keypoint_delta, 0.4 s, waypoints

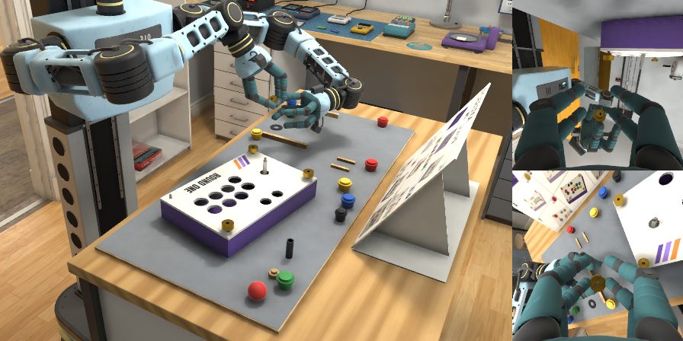R 59 479 1130, 55 83 -6, -77 48 -42, 17, tips 19 -17 131, 19 17 131, -19 18 132, -19 -18 131. L 85 539 1172, -85 7 -53, 53 3 -85, 34, tips 18 25 131, 19 -25 131, -19 -24 131, -19 24 131. Base. Camera 679, 2 52 86, 100 -3 0

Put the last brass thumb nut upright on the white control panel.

R430506414453527447432514466t500500500i500500500m500494498r500506498 L474424483528584504517580507t500500500i500500500m500500500r500500500 B500500500
